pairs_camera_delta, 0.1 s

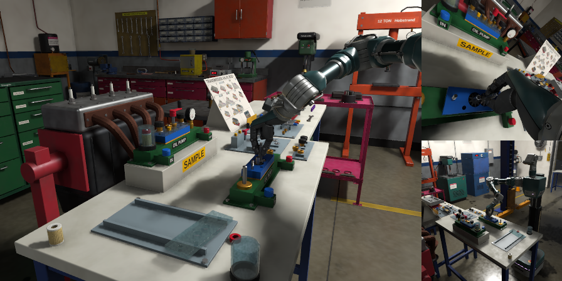R 153 31 935, -3 95 32, -62 -27 73, 3, tips 15 36 124, 24 53 125, 6 56 125, -10 42 57, -22 41 51. Base. Camera 392, -1 -96 -28

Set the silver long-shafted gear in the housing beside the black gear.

position x=+0 y=+0 z=+0 grip=-1 thumb thumb_x=+0 thumb_y=-1 thumb_z=+0 index index_x=+0 index_y=+1 index_z=+0 middle middle_x=+0 middle_y=+1 middle_z=+0 ring ring_x=+0 ring_y=+0 ring_z=+0 little little_x=+0 little_y=+0 little_z=+0
